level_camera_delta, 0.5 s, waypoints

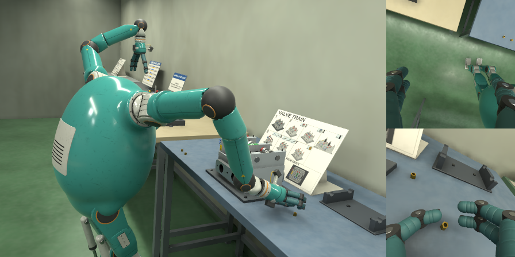R 400 502 1030, 88 42 23, 42 -45 -79, 22, tips 0 -21 130, 12 18 130, -12 18 131. L -289 145 1840, 0 100 0, 61 0 -79, 126, tips 0 75 145, 12 -74 147, -12 -74 147. Base. Camera 1400, 2 24 97, 100 -7 0

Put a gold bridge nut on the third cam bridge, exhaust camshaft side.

R497495498454459509498t500501499i500500500m500500500 L500500500 B500500500
